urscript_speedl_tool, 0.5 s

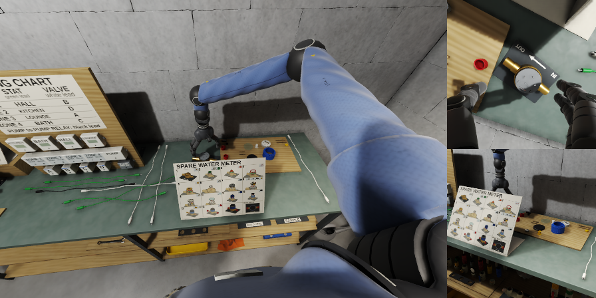R -109 713 677, 0 100 0, -91 0 -42, 137, tips 0 -81 177, 15 79 179, -15 79 179. Base. Head -16 46. Camera 826, 0 72 69, 100 0 0

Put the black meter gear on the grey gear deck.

speedl(in_tool([-0.041, -0.094, -0.013, -0.01, 0.00, 0.33]), a=5)
rq_move(81)
set_thumb([0.000, 0.023, 0.000])
set_index([0.000, -0.044, -0.001])
set_middle([0.000, -0.042, -0.001])
set_base([0.000, 0.000, 0.000])
set_head([0.00, 0.00])
